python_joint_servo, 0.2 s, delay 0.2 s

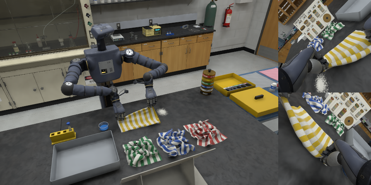R joints 86 22 -108 110 -139 75 -82, 505 -17 19, 0 0 -100, 100 5 0, 0, tips 15 37 126, 21 52 126, 4 50 127, -13 47 122, -28 49 110. L joints 54 53 -57 117 45 -69 42, 550 191 95, 9 -3 -100, -96 27 -9, 0, tips 14 -41 125, 20 -48 125, 4 -49 126, -13 -47 121, -28 -49 109. Torso joints 727. Base. Camera 1549 -281 899, -79 31 -52, 40 92 -5
right.servo_j([1.493, 0.389, -1.878, 1.916, -2.428, 1.309, -1.438])
right.gripper.move(0.000)
right.move_thumb(0.015, 0.037, 0.126)
right.move_index(0.021, 0.052, 0.126)
right.move_middle(0.004, 0.050, 0.127)
right.move_ring(-0.013, 0.047, 0.122)
right.move_little(-0.028, 0.049, 0.110)
left.servo_j([0.947, 0.930, -0.993, 2.036, 0.792, -1.203, 0.733])
left.gripper.move(0.000)
left.move_thumb(0.014, -0.041, 0.125)
left.move_index(0.020, -0.048, 0.125)
left.move_middle(0.004, -0.049, 0.126)
left.move_ring(-0.013, -0.047, 0.121)
left.move_little(-0.028, -0.049, 0.109)
torso.move(0.727)
base.move(0.000, 0.000, 0.000)

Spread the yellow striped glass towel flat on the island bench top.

right.servo_j([1.496, 0.390, -1.876, 1.917, -2.423, 1.309, -1.440])
right.move_thumb(0.017, 0.066, 0.114)
right.move_index(0.020, 0.039, 0.120)
right.move_middle(0.005, 0.041, 0.122)
right.move_ring(-0.013, 0.048, 0.122)
right.move_little(-0.028, 0.050, 0.110)
left.servo_j([0.948, 0.930, -0.992, 2.036, 0.793, -1.203, 0.732])
left.move_thumb(0.018, -0.064, 0.115)
left.move_index(0.019, -0.035, 0.120)
left.move_middle(0.005, -0.041, 0.122)
left.move_ring(-0.013, -0.048, 0.121)
